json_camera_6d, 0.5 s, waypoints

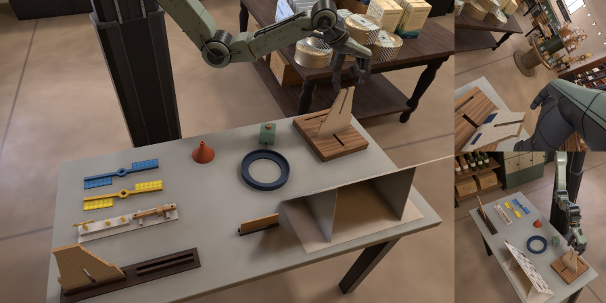R 413 -231 1042, 12 87 48, 93 -26 25, 50, tips 20 8 149, 19 104 150, 8 52 89, -13 48 80. Camera 876, 0 -68 -74
{"arm": {"position": [0.413, -0.231, 1.042], "rotation": [-0.340, -0.415, 0.844, 0.933, -0.262, 0.247], "gripper": 0.050, "thumb": [0.020, 0.008, 0.149], "index": [0.019, 0.104, 0.150], "middle": [0.008, 0.052, 0.089], "ring": [-0.013, 0.048, 0.080]}}

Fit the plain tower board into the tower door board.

{"arm": {"position": [0.351, -0.212, 0.995], "rotation": [-0.068, -0.476, 0.877, 0.987, -0.159, -0.010], "gripper": 0.051, "thumb": [0.020, 0.008, 0.149], "index": [0.019, 0.104, 0.150], "middle": [0.008, 0.052, 0.089], "ring": [-0.013, 0.048, 0.080]}}
